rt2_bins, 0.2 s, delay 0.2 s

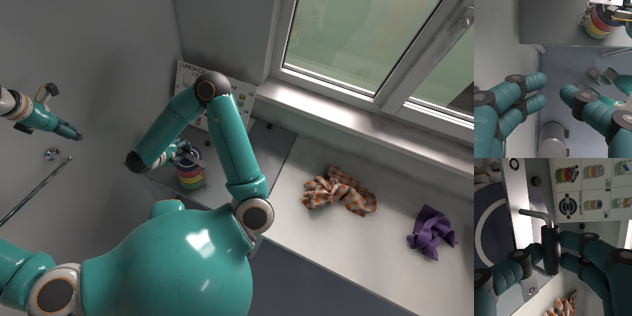R 380 -139 248, 42 -62 -66, 38 -55 75, 12, tips 0 -16 145, 12 12 146, -12 12 146. L 385 139 473, 22 -23 -95, -78 -62 -3, 12, tips 0 15 145, 12 -14 147, -12 -14 147. Base. Camera -151 -88 997, 47 -24 -85, -41 -91 4

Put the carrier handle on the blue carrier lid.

0 128 128 126 128 128 130 255 128 128 128 128 128 128 128 128 128 128 128 128 128 128 128 231 128 128 128 128 128 128 128 128 128 128 128 128
